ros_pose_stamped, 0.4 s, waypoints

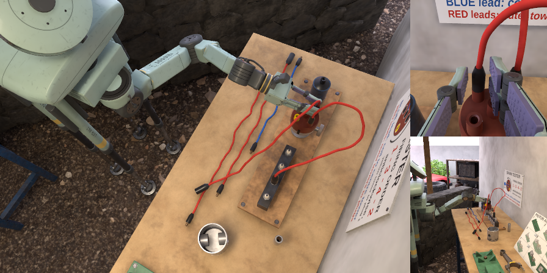R 820 234 177, 96 9 -25, 9 -100 0, 26. Camera 860 -307 1145, -28 28 -92, 87 48 -11
pose: {position: {x: 0.8199, y: 0.2340, z: 0.1769}, orientation: {x: -0.790, y: -0.033, z: -0.611, w: 0.028}}
gripper: {position: 0.0258}

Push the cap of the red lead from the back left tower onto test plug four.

pose: {position: {x: 0.8142, y: 0.2336, z: 0.1797}, orientation: {x: -0.788, y: -0.032, z: -0.614, w: 0.030}}
gripper: {position: 0.0256}
